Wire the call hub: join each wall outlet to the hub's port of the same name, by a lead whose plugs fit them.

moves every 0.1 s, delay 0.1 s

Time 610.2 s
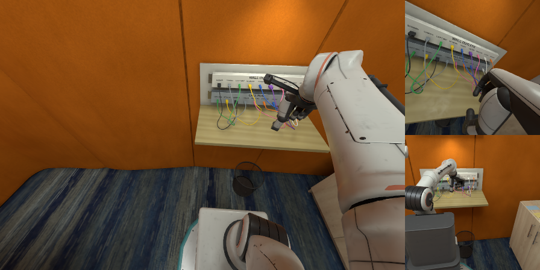C548 R577594354492600506558500582023t523536655i524597656m509562605r486557594l469556585e527539225

done
